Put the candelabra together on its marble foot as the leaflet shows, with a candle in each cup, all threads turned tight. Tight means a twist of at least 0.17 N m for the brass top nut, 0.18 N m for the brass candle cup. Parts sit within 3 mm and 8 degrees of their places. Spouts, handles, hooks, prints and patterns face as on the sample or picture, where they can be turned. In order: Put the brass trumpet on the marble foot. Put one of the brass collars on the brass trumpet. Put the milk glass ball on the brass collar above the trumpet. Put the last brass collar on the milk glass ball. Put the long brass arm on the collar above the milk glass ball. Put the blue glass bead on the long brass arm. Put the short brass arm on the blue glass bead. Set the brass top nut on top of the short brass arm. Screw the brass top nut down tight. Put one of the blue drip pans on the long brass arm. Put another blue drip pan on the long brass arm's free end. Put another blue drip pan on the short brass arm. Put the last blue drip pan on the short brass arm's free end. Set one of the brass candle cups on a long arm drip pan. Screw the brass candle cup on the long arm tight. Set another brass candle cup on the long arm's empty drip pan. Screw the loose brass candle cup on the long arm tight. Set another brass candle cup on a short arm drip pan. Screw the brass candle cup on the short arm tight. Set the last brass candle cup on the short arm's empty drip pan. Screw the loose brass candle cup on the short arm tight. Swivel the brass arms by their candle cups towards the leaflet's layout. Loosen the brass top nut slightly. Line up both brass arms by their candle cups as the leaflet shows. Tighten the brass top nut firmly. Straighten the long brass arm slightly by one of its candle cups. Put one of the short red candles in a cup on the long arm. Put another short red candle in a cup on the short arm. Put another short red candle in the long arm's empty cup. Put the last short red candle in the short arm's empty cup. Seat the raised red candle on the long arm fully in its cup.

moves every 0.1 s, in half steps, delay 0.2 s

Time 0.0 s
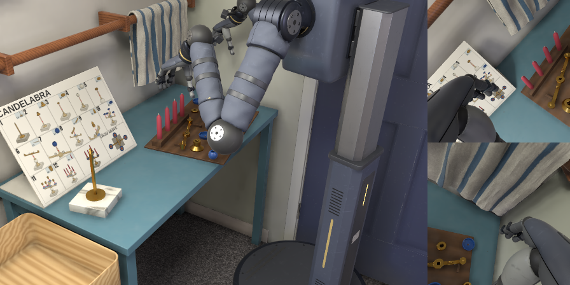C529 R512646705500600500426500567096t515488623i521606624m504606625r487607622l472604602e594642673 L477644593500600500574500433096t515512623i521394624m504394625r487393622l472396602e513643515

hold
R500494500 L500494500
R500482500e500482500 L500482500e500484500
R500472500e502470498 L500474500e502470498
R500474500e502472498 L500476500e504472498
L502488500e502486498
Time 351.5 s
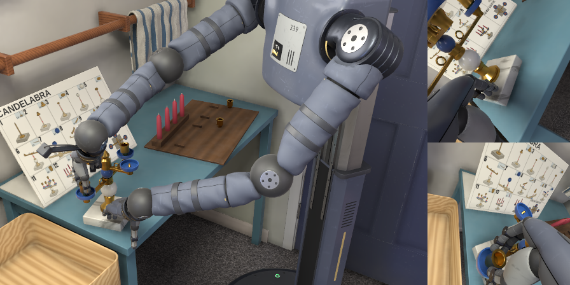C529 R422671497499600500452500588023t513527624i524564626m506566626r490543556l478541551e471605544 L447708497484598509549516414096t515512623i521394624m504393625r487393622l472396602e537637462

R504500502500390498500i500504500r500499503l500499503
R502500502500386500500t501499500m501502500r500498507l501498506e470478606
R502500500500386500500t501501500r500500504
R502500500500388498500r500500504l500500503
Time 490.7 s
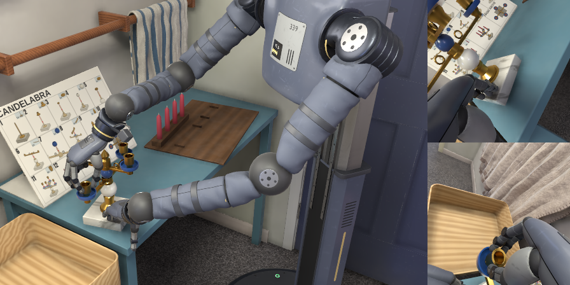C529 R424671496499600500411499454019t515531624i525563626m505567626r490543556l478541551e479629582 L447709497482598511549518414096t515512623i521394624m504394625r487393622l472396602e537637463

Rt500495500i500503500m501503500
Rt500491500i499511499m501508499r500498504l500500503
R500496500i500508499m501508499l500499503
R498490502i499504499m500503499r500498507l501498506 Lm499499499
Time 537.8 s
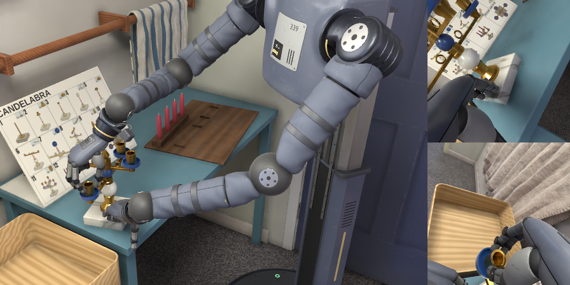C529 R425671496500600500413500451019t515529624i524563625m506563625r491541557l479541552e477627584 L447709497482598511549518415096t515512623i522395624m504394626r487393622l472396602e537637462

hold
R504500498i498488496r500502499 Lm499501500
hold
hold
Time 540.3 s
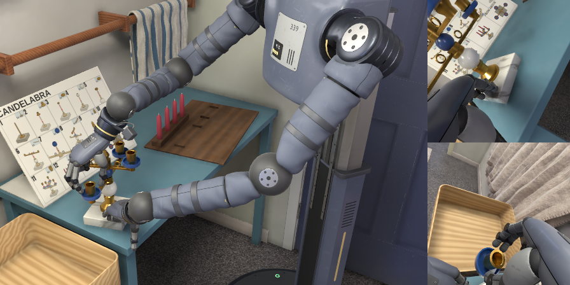C529 R426670496500600500414500449039t515519624i524574625m506574625r490540565l478539559e476627584 L447709497482598511549518415096t515512623i521394624m504394625r487393622l472396602e536637462

R498472500
R498484500
hold
Lm499502501
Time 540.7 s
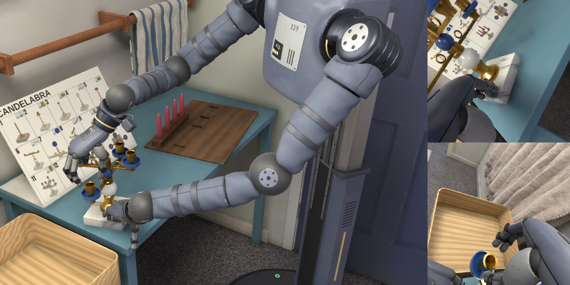C529 R426664496500600500414500449039t515519624i524574625m506574625r490540566l479539559e475625585 L447709497482598511549518415096t515512623i521394624m504394625r487393622l472396602e536637462

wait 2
R502498504500494500500
R509494511500484500500
R516488521500472498500 Lm500503501
R524480530500458498500
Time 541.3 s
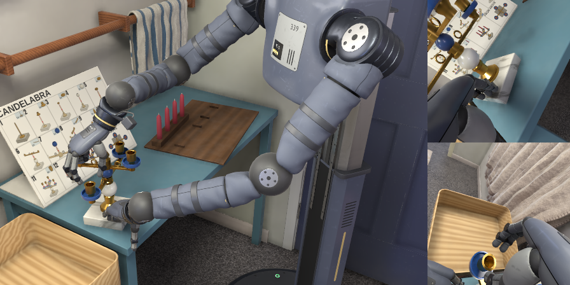C529 R427663496500600500415500447039t515519624i524574625m506574625r490540566l479539559e475625585 L447709497482598511549518415096t515512623i521394624m504393625r487393622l472396602e536637462

R533474541500446500500
R540470547500440500500
R544470552500438498500
R546472554500438498500
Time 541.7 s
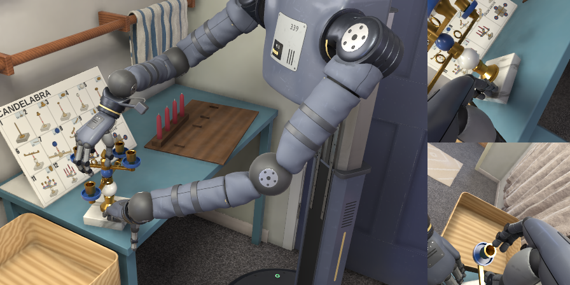C529 R432659503500600500435500424039t515519624i524574625m506574625r490540566l479539559e474621597 L447709497482598511549518415096t515512623i521394624m504394625r487393622l472396602e536637462

R548476554500444498500
R546480552498452498500
R535490541500470498500
R524498530500486498500
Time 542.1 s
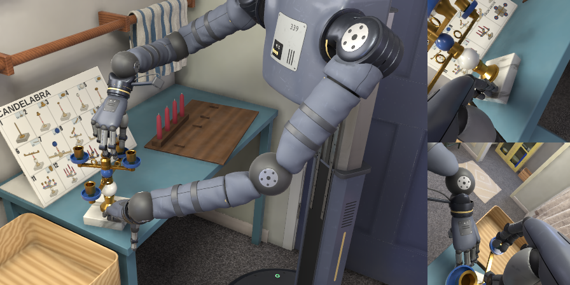C529 R443653515499600501475500403039t515519624i524574625m506574625r490540566l479539559e474614612 L447709497482598511549518415096t515512623i521394624m504394625r487393622l472396602e536637462

R511502515500494498500 Lm501502501
hold
hold
R498514500e498498502
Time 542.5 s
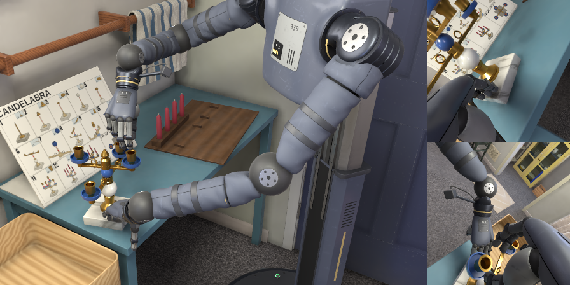C529 R449651521500600500490500401039t515519624i524574625m506574625r490540566l479539559e476611619 L447709497482598510549518415096t515512623i521394624m504394625r487393622l472396602e536637462

R500524500
R498528500
R498530500
R498526500
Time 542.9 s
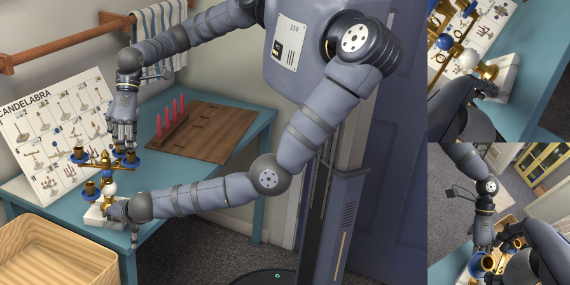C529 R449654521500600500490500401039t515519624i524574625m506574625r490540566l479539559e476611620 L447709497482598510549518415096t515512623i521394624m504394625r487393622l472396602e537637462

R500522500
R498518500
R498516500
R498512500
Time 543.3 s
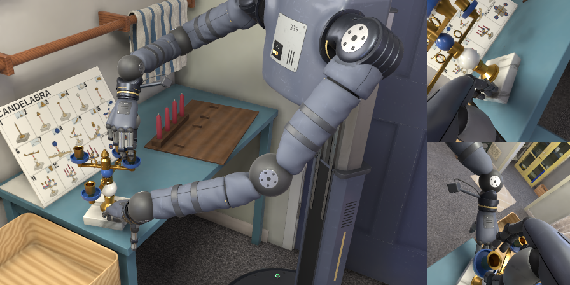C529 R449659521500600500490500401039t515519624i524574625m506574625r490540566l479539559e477613619 L447709497482598510549518415096t515512623i521394624m504394625r487393622l472396602e537637462

hold
Lm500502501
hold
hold
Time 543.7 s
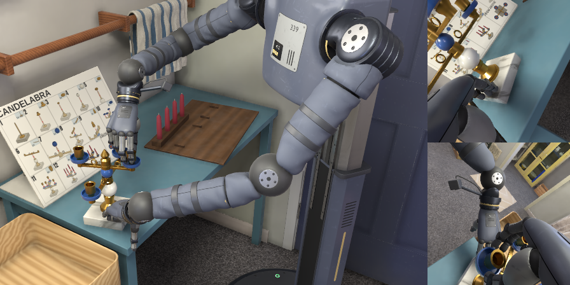C529 R449661521500600500490500401039t515519624i524574625m506574625r490540566l479539559e477614619 L447709497482598510549518415096t515512623i521394624m504394625r487393622l472396602e537637462

hold
R498500500500498500500t500505500i500496500m500495500
hold
Ri500496500m500495500 Lm500503502
R498502500500502500500t500504500i500496500m500495500
Ri500496500m500495500
R498500500500502500500t500503500i500496500m500495500
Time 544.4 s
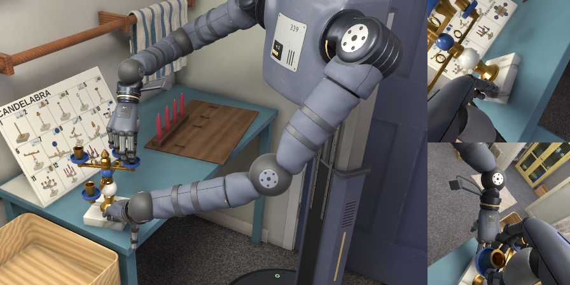C529 R449661521500600500491500400030t515524624i524570625m506569625r490540566l479539559e477614619 L447709497482598510549518415096t515512623i521394624m504394625r487393622l472396602e537637462

Rt500504500i500496500m500495500
Rt500499500i500496500m500500499
Ri500495500m500500499
R498502500500502498500t500504499i500499500m500496499 Lm499502501
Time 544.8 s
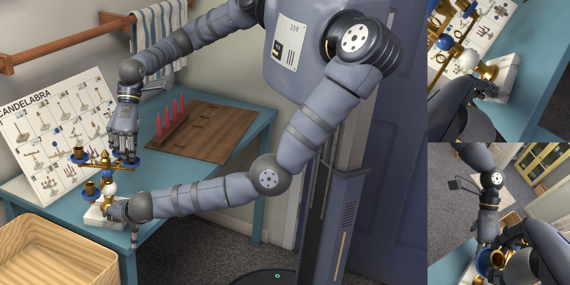C529 R449661521500600500489500401023t515526624i524565625m506564626r490540566l479539559e477614619 L447709497482598511549518415096t515512623i521394624m504394626r487393622l472396602e537637462

R496502498500504498500t501513497i499496498m500492498r500500498l500500499
R496502498500504500500t501515497i499495498r500500497l501500497
R498502498500504500500t501516496i499494498m499492497 Lm500502500
R498500496500504500500t501517496i499494498r500500497l501501497
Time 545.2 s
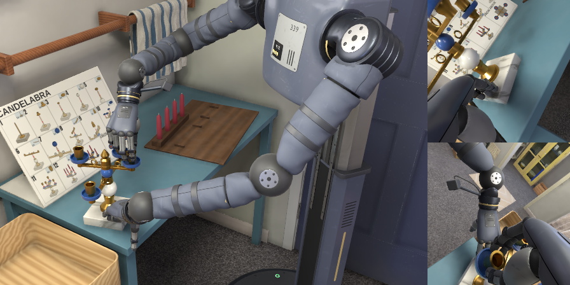C529 R449661521501600500488500401021t515526624i524563625m506563625r490540565l478540559e477614619 L447709497482598511549518415096t515512623i521394624m504394626r487393622l472396602e537637462

R496500496500504500500r500500497
R496500496500504500500t502518495i499493498m500492497l500500498
R496500494500506500500t502520494i498492498m500491496r500500497l500500498 Li501500500
Rt502522493m500490496l500500498
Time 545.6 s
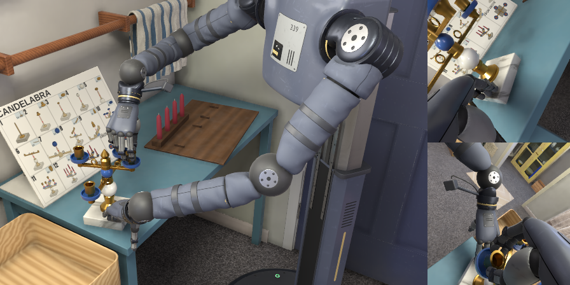C529 R449661521500600500485500401020t515527624i524562625m506562625r490540561l479540555e478614619 L447709497482598510549518415096t515512623i521394624m504394625r487393622l472396602e537637462

R496500494500504500500t503524492i498491497r500501497l500501498
R496500494500504500500l500501498
Lm501502502
Rr499501499l500501499
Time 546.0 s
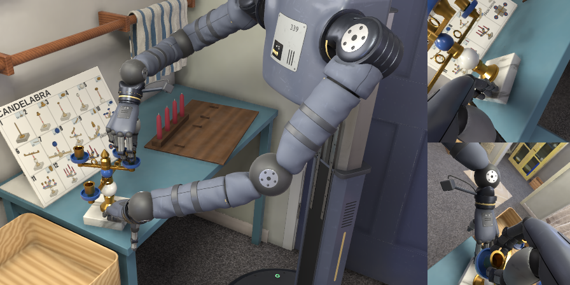C529 R449661520500600501481501402019t514527624i523562625m506561625r490540558l479541553e478615618 L447709497482598510549518415096t515512623i521394624m504394625r487393622l472396602e537637462

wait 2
R496500496498502500500i499492497r500501499
R496500494498504500500 Lm500501501
R496500494500504500500
R496500494500504500500
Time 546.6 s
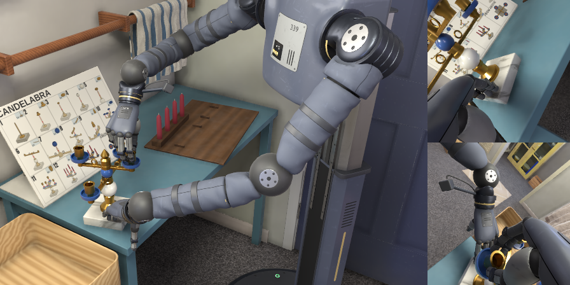C529 R449661520500600501480501402019t514527624i524561625m506561625r490542556l478542551e478615618 L447709497482598510549518415096t515512623i522394624m504394626r487393622l472396602e537637462

R496500494
R496500494498502500500
hold
R496500494
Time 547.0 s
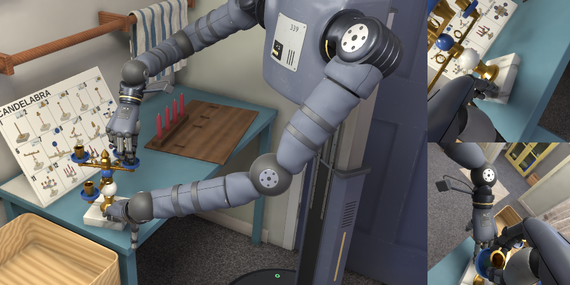C529 R449661520501600501478501403019t514527624i524561625m506561625r490542556l478542551e478615618 L447709497482598510549518415096t515512623i522394624m504394626r487393622l472396602e537637462

hold
hold
R496500494500502500500
hold
Lm501501500
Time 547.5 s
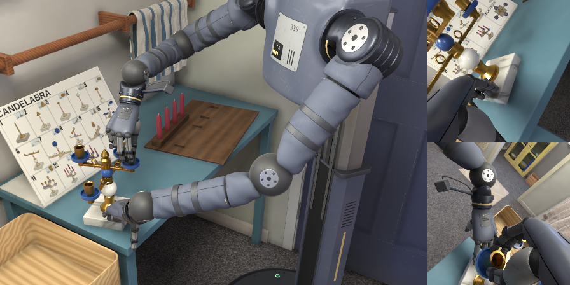C529 R449661519501600500477500403019t515527624i524561625m506561625r490542556l478542551e478615618 L447709497482598510549518415096t515512623i522394624m504394626r487393622l472396602e537637462

R496500494498502500500
hold
Lm501501501
Li499500500
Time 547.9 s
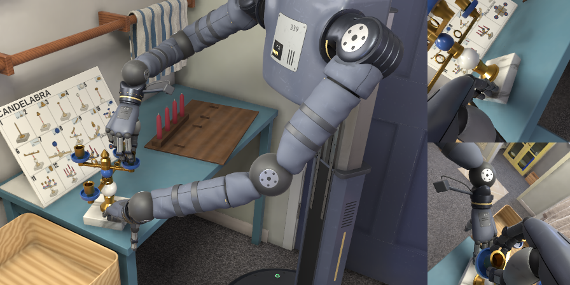C529 R449661519501600500476501403019t515527624i524561625m506561625r490542556l478542551e478616618 L447709497482598510549518415096t515512623i522394624m504394625r487393622l472396602e537637462

hold
Rt503518495i499494499m500492497
R496500496t501506499i499498500m500497499 L500510498
R496500498t500499500i500501500m500501500 L500508498
R498500500t500498500i500502500m500502500
R498500500500498500500t500498500i500504500m500504500 L502506500
Rt500497500i500505500m500505500
R500500500500502500500t500494499i500509500m500510500r500500503l501498503 Lm500502501
